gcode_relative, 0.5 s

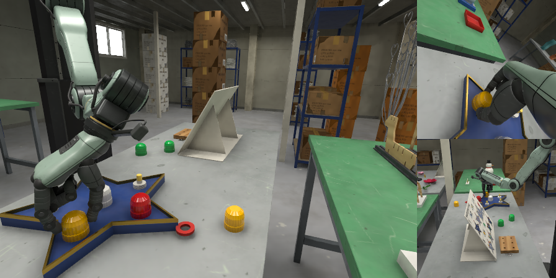R 674 -50 57, 0 1 -100, 8 -100 -1, 23, tips 20 26 149, 20 83 150, 8 54 76, -14 52 68. Base. Camera 1119 -29 330, -82 50 -28, 52 86 3

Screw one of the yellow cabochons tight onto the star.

G91 G1 X-0.5 Y-0.3 Z-0.2 A-0.5 B-0.4 C-13.4 S24.2
M100 (thumb) -0.7 -11.2 1.8
M100 (index) -1.5 15.2 3.1
